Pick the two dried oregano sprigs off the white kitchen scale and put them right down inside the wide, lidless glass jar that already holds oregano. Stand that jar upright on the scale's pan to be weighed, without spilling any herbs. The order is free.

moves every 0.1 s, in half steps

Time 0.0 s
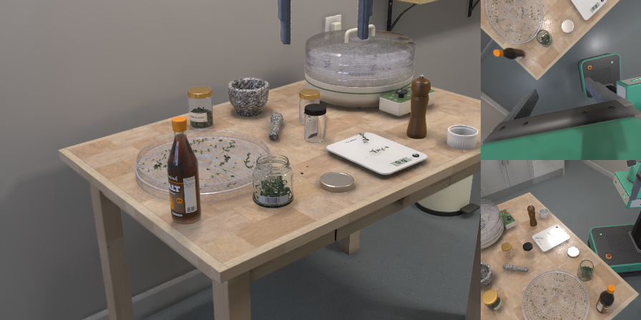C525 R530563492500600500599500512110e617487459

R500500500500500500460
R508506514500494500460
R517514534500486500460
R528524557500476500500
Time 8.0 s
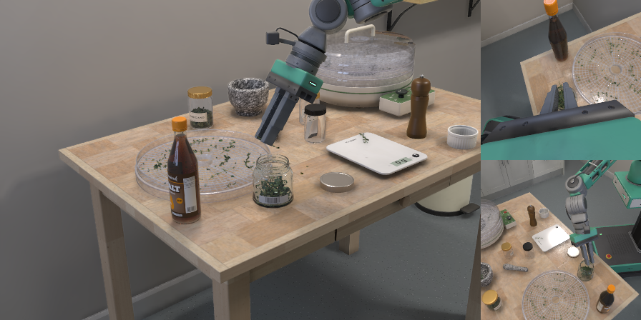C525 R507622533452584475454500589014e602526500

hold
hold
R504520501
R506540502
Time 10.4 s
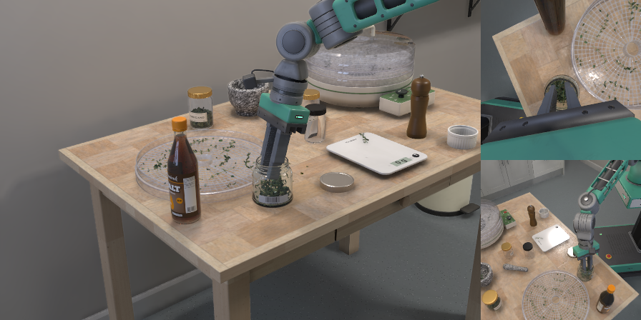C525 R509641535477597489455500589021e592535495

hold
hold
hold
hold
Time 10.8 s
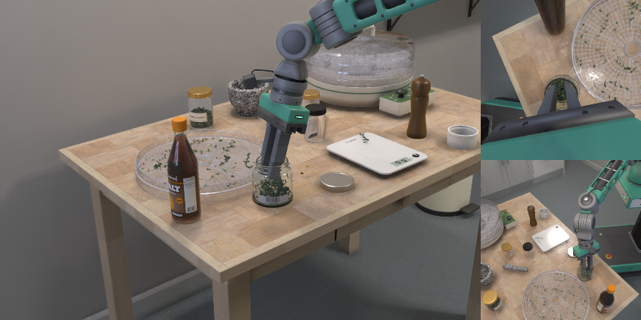C525 R509641535477597489455500589021e592535495

hold
hold
hold
hold
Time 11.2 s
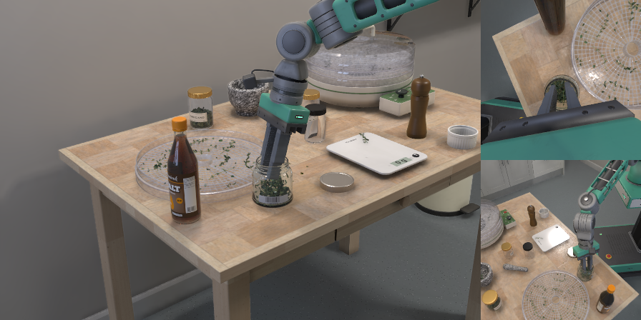C525 R509641535477597489455500589021e592535495

hold
hold
hold
hold
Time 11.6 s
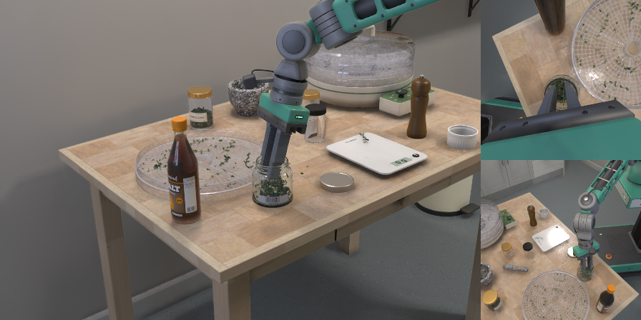C525 R509641535477597489455500589021e592535495

hold
hold
hold
R502482501503500493500
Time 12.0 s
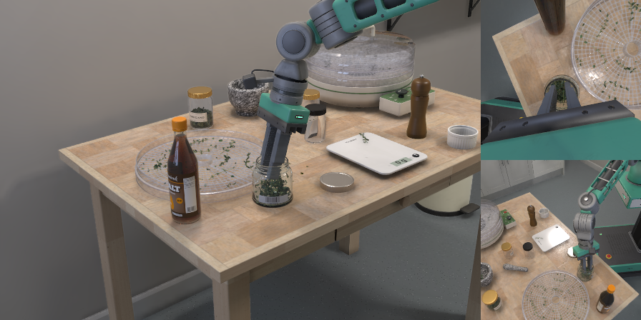C525 R509641535477597489455500589021e592535495

R506464502508500484500
R507446505514498475500
R512442509516496470515
R522446521517490470500
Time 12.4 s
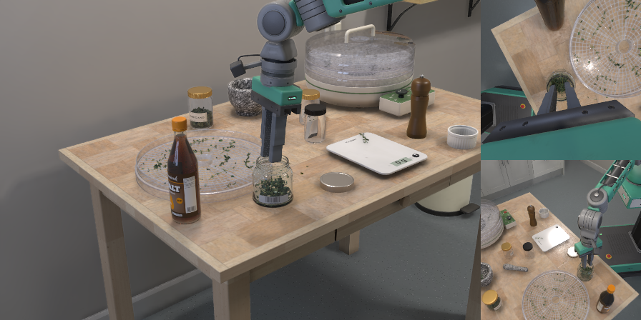C525 R511631536494600497453500588021e589533490

R536456535516482474500
R554470554508474484500
R567478572503466491500
R575486579501462496500
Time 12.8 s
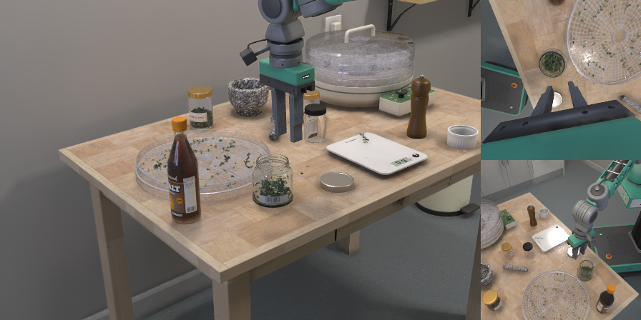C525 R522625548503600502437500577036e589531490

R571492578503462499500
R568498574502462501500
R567502572500462500500
R566506569500460500500
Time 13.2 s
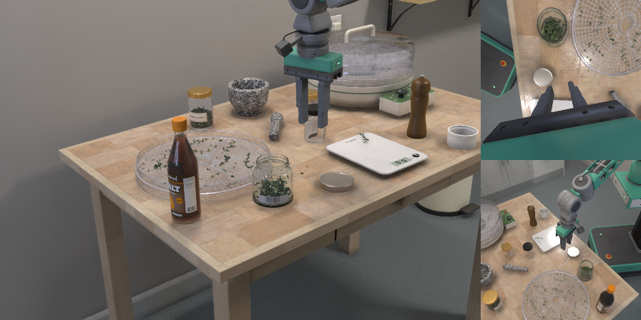C525 R536625562502600503418500558036e596528496

R564508569501460498500
R562510568501460498500
R563512571500462500500
R565518571500462500500
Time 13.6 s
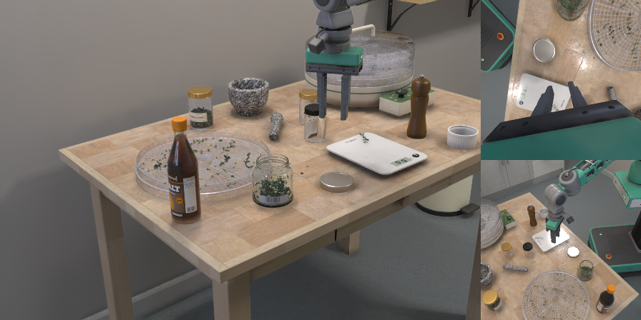C525 R548627576502600503406500534036e601531503

R565522571502460501500
R565528571502460501500
R566534574502462501500
R565548571500464500500
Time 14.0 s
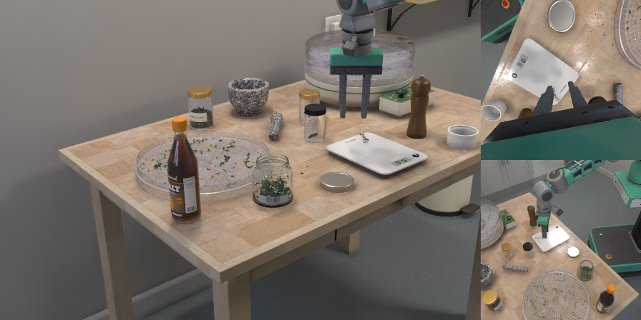C525 R562633590500600504400500508036e607537510

R557556564500466500500
R542558543500476500500
R523552525502486501500
R509532510
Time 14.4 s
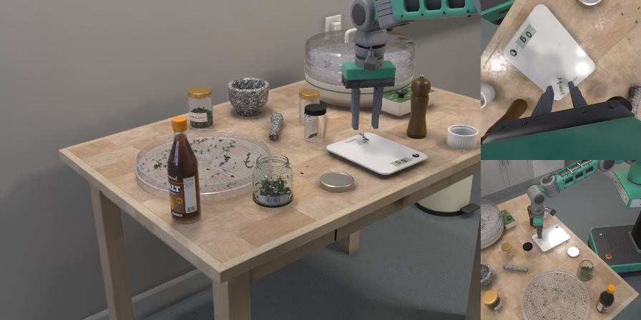C525 R569644598500600504400500493036e612551516

hold
R499500502
hold
hold
R499510502500500500497
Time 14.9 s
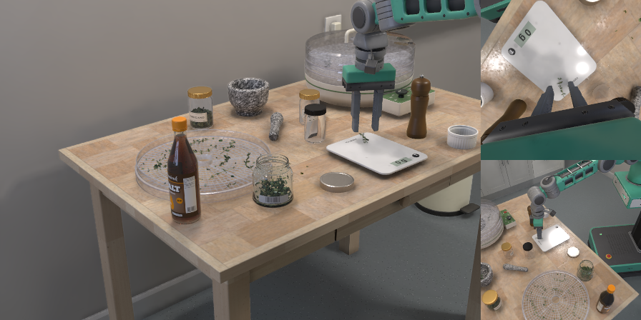C525 R569645598500600504400500493036e612552516

R500520504500502500496
R501526503
R499522502
R500518500500502500497
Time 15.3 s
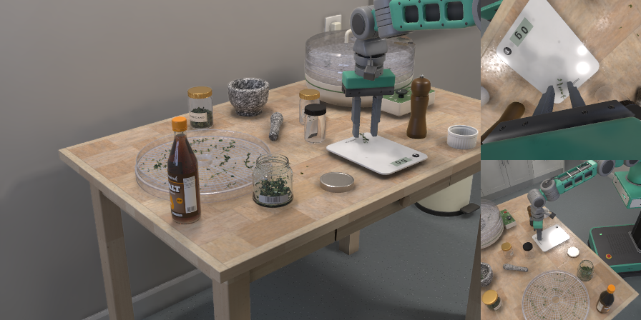C525 R569649599500600504400500494032e612557516

R500516500
R500510500500500500497
hold
hold
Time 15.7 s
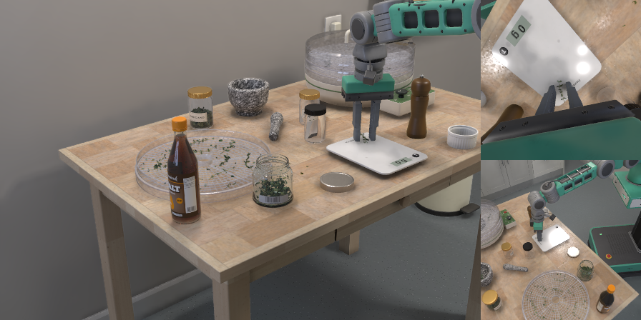C525 R569651599500600504400500494026e611560516

R500500500500500500497
hold
R500500500500500500497
hold
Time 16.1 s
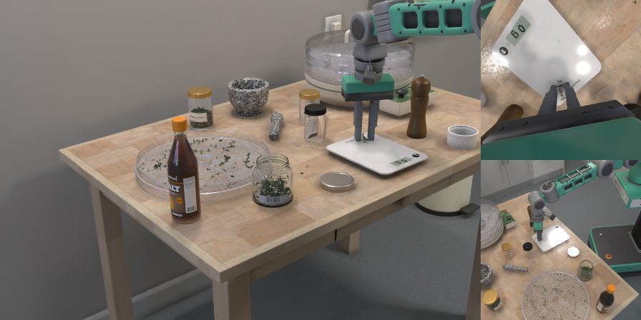C525 R569651599500600504400500494020e611560516

R500500500500500500497
hold
R500500500500500500497
hold
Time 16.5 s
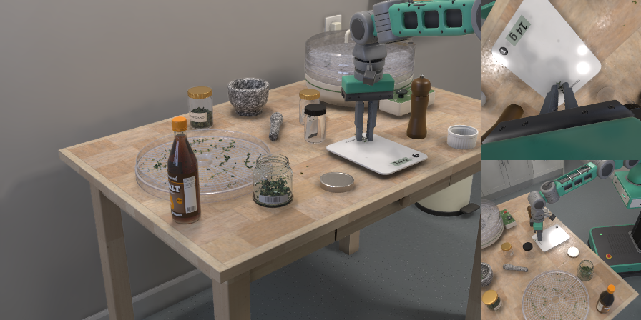C525 R569651599500600504400500494015e611560516

hold
hold
hold
hold
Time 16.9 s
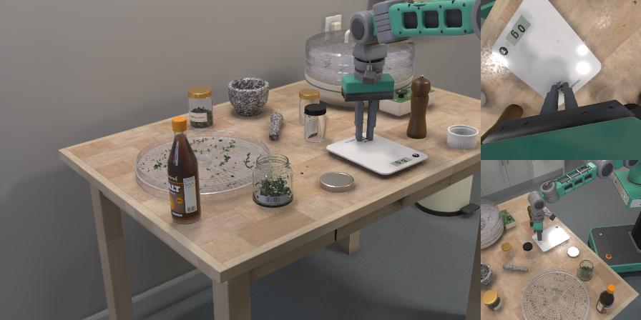C525 R569651599500600504400500494014e611560516

R500476496500502500500
R497450490500508500500
R484424475502518501500
R472422455500526500500
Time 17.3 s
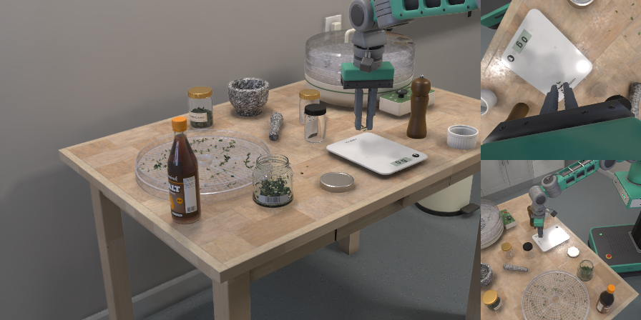C525 R568643597500600505400500500015e611549515

R458426440500534500500
R451438431498538499500
R449450432494538500500
R448460434491536501500
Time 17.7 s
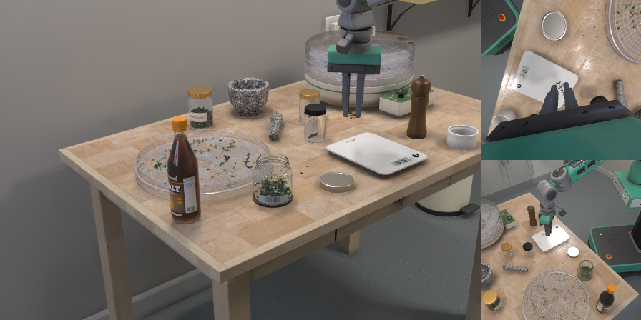C525 R557629583500600503404500527015e607532508

R449470436486536503496
R449474436483534506509
R451478441480534508500
R451482443481534510500
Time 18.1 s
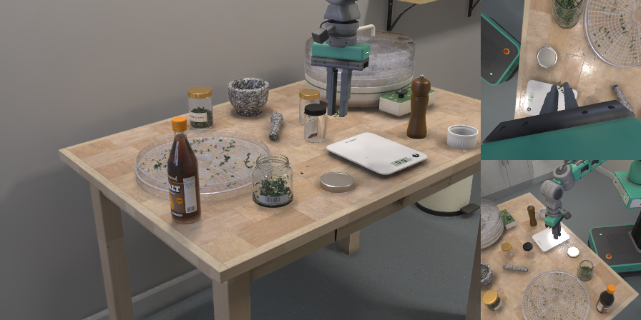C525 R547624570496600493413500549015e605530506

R451484441481532512500
R450488439480532514500
R450488441479532516500
R447490442480530518500
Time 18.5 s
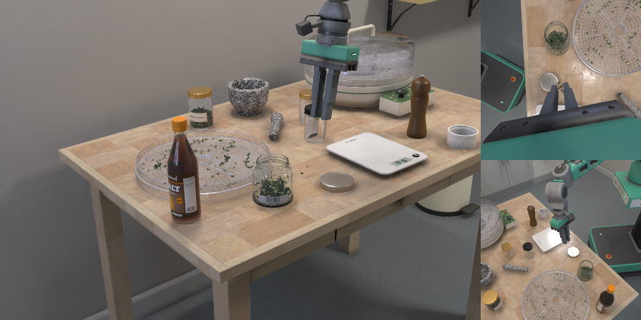C525 R537621559485597483426500567015e606530506

R446492439482530519500
R442494438482530521500
R436496436482530521500
R433500434483528522500
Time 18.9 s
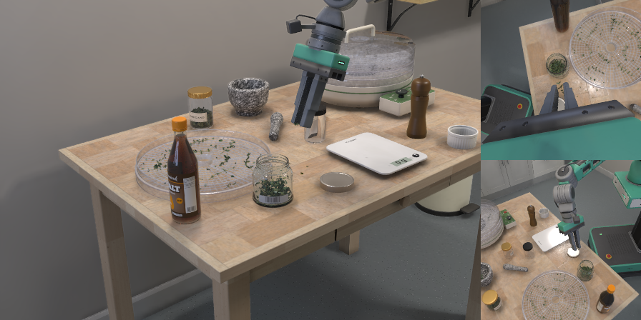C525 R525620546468592477442500581015e606526505

R425504432485518522500
R421508432487508523500
R430512446489502517500
R446514463491500512500
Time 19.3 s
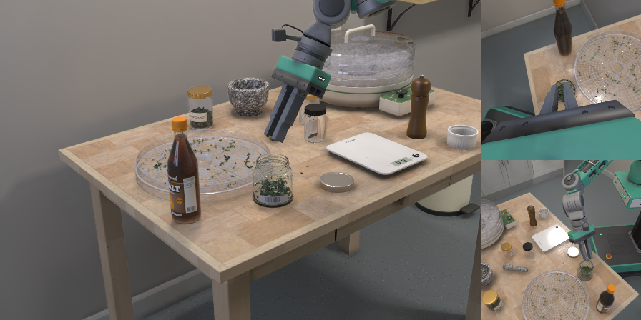C525 R510622534456585472447500585015e603526502

R470508483495500507500
hold
hold
hold
hold
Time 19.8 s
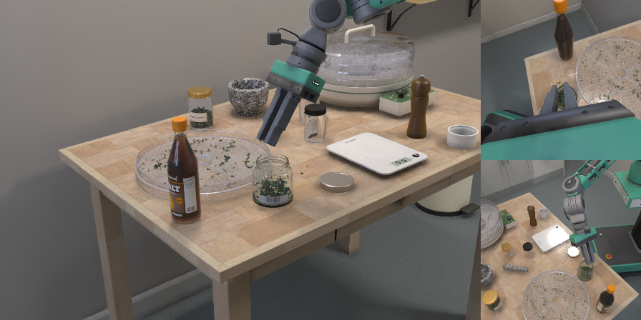C525 R508622533454584471447500585015e601529502

R499520502
R500540504
R501552503
R503546503
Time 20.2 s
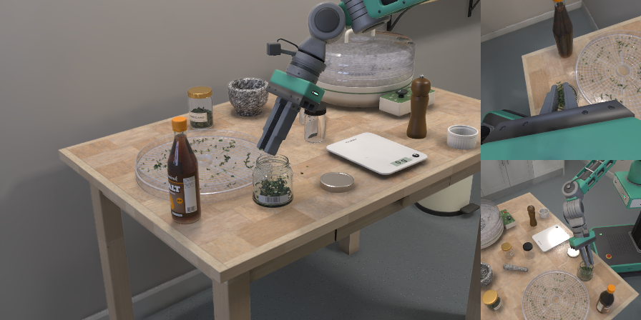C525 R508629533454584471447501585015e601533503

R506538507
R507532509
R506530507503500497500
R502526505507500492500
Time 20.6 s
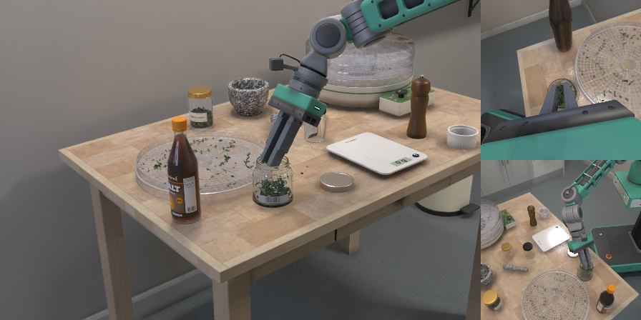C525 R509636534455584471447500585015e600537504

R501522503511500483500
R500520500515500478500
R498516499518500475500
R498510499518500475500
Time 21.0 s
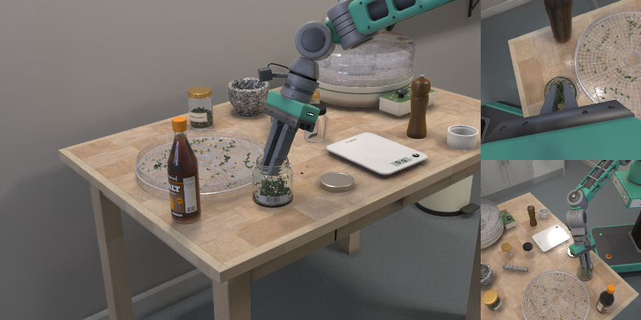C525 R509640535466592479446500584015e596536500

R499506502515502478500
R500504500511502483510
R500504500506500489507
hold
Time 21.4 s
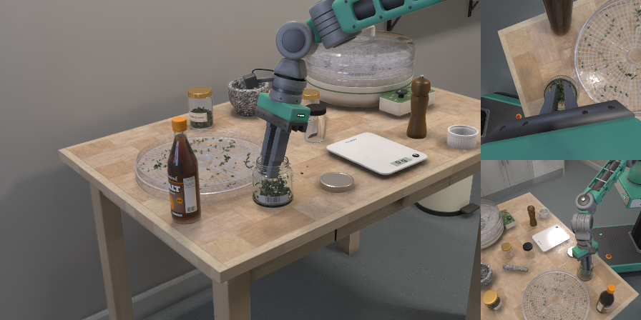C525 R509641535477596486447500585015e592537496

hold
hold
hold
hold
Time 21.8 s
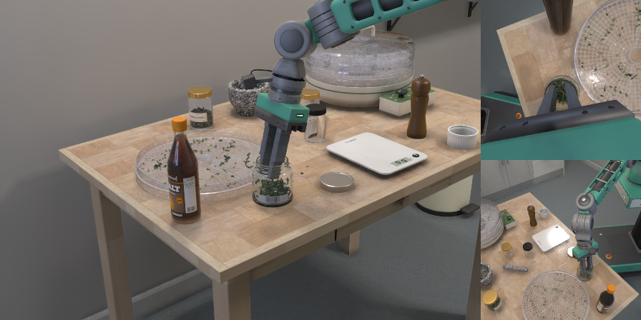C525 R509641535478597486447500585022e592537496

hold
hold
hold
hold
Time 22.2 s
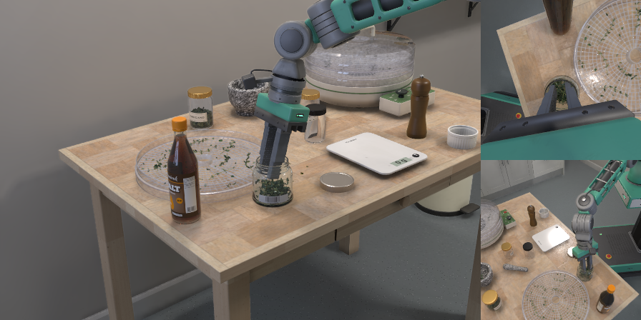C525 R509641535478597486447500585022e592537496

hold
hold
hold
hold
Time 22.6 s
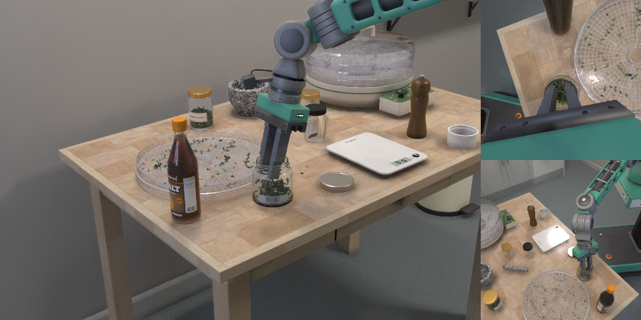C525 R509641535478597486447500585022e592537496

hold
hold
hold
hold
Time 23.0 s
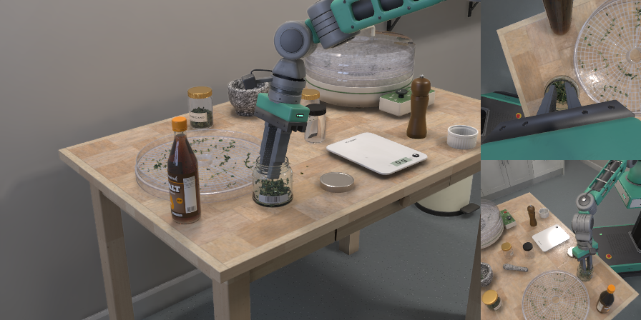C525 R509641535478597486447500585022e592537496

hold
hold
hold
hold
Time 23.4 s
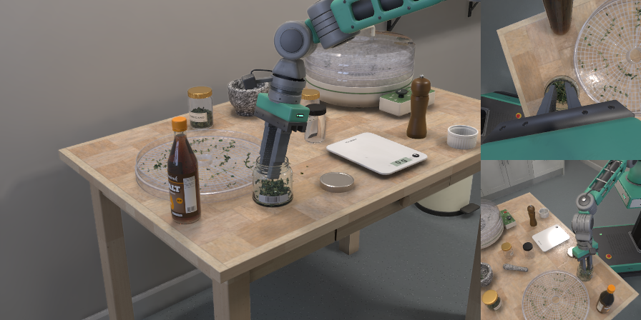C525 R509641535478597486447500585022e592537496

hold
hold
hold
hold
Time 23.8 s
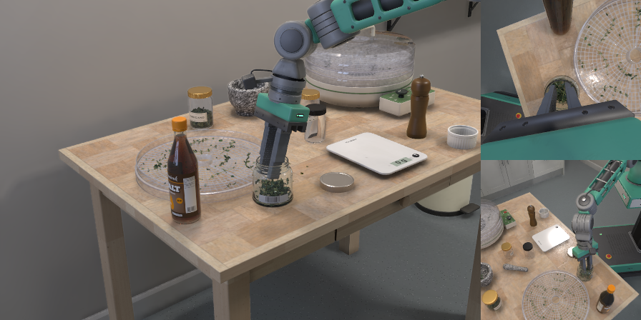C525 R509641535478597486447500585022e592537496

hold
hold
hold
hold
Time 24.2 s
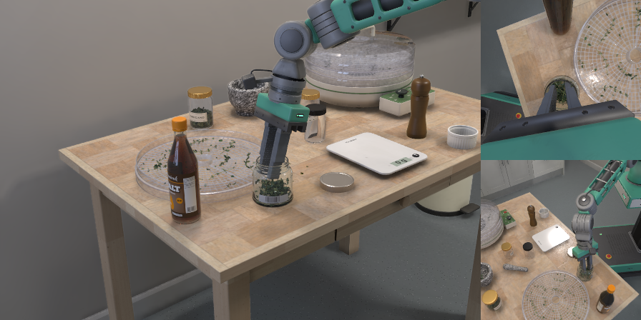C525 R509641535478597486447500585022e592537496

hold
hold
hold
hold
hold
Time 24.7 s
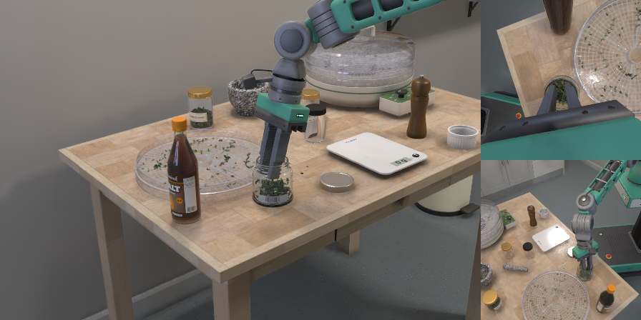C525 R509641535478597486447500585022e592537496

hold
hold
hold
hold
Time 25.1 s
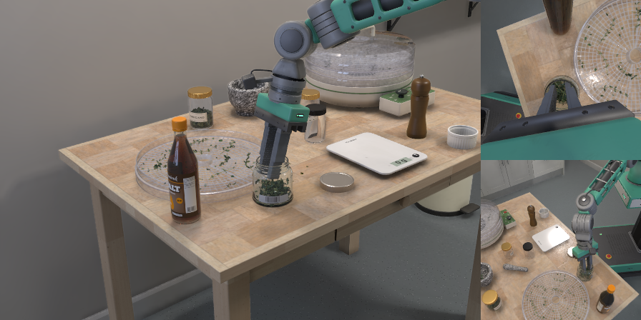C525 R509641535478597486447500585022e592537496

hold
hold
hold
hold
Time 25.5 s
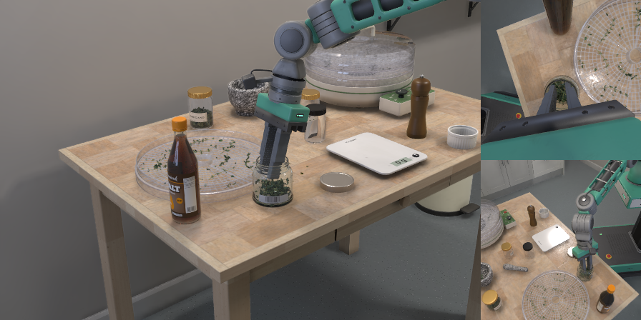C525 R509641535478597486447500585022e592537496

hold
hold
hold
hold
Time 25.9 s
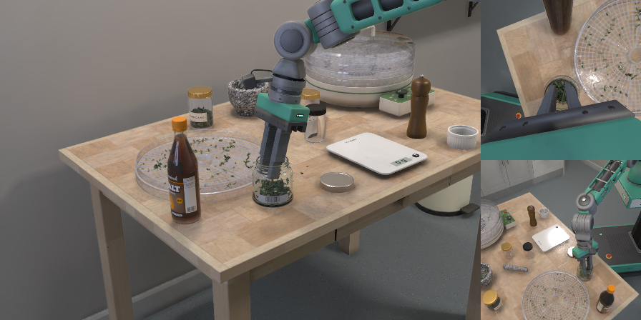C525 R509641535478597486447500585022e592537496

hold
hold
hold
hold
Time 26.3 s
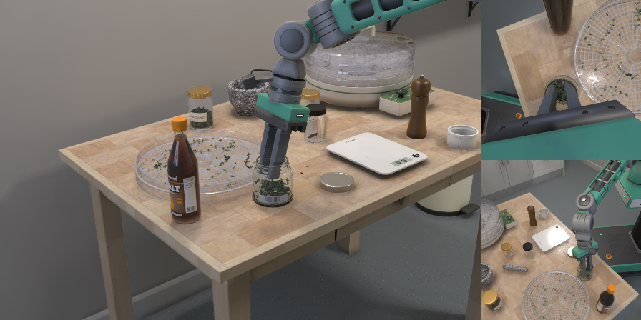C525 R509641535478597486447500585022e592537496

hold
R504486501505500493500
R506474502509500486500
R506460507515500478500
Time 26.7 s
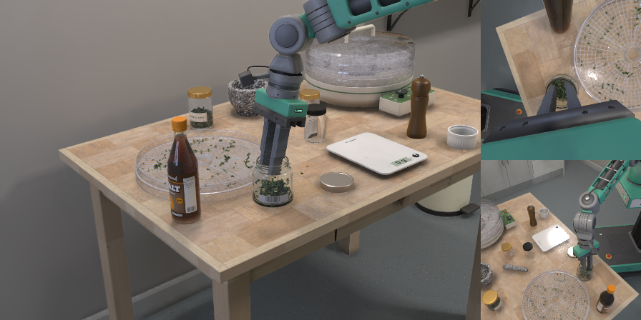C525 R510638535484598490447500585022e591535494

R508456507519500473500
R506458507516500474500
R506464502511500481540
R504480501506500489540
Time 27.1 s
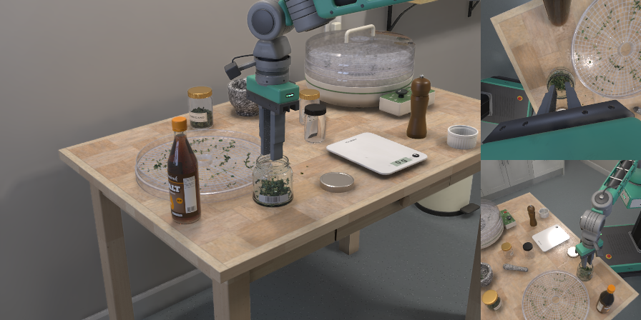C525 R511631536499600499447500585022e587535489

R502492501504500495540
R500498500503500499540
R500500500500500500540
R500500500500500500540
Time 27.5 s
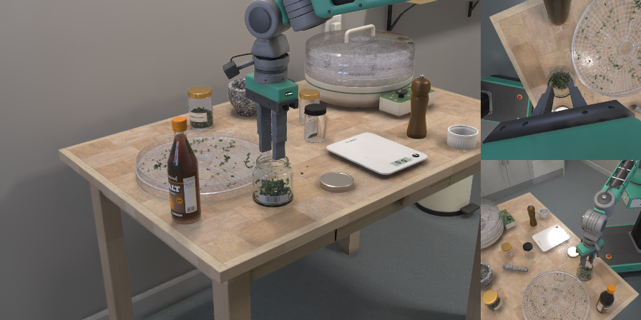C525 R511630536500600500447500585035e586535488

R500500500500500500540
R500500500500500500540
R500500500500500500540
R500500500500500500535
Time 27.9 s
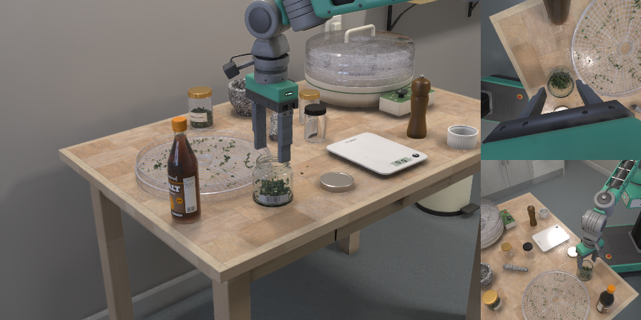C525 R511630536500600500447500585075e586535488

hold
hold
hold
hold
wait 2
